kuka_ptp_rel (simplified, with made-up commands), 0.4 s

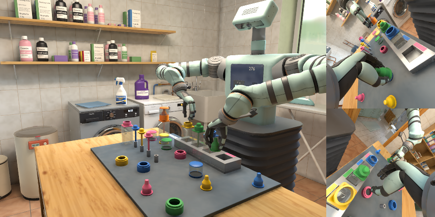R joints 69 60 -65 123 108 -63 4, 361 -65 1046, 0 0 -100, 5 100 0, 32, tips 13 17 104, 17 62 105, 3 61 105. L joints 74 73 -84 113 121 -46 -28, 412 170 993, 1 1 -100, -14 99 1, 23, tips 13 -21 104, 18 -56 105, 3 -57 105. Torso joints 327. Base. Camera 979 761 1284, -50 -84 -19, -86 51 0

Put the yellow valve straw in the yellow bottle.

R: PTP_REL {A1 -2.49, A2 2.48, A3 2.85, A4 -13.89, A5 9.34, A6 -2.09, A7 -14.15}
R: GRIP(33.2)
L: PTP_REL {A1 8.25, A2 -9.40, A3 0.79, A4 3.97, A5 2.49, A6 -5.94, A7 3.72}
L: GRIP(7.9)
L: SET_thumb({thumb_x -0.9, thumb_y 0.7, thumb_z -0.1})
L: SET_index({index_x -0.3, index_y -0.8, index_z 0.0})
SET_torso({t1 -2.4})
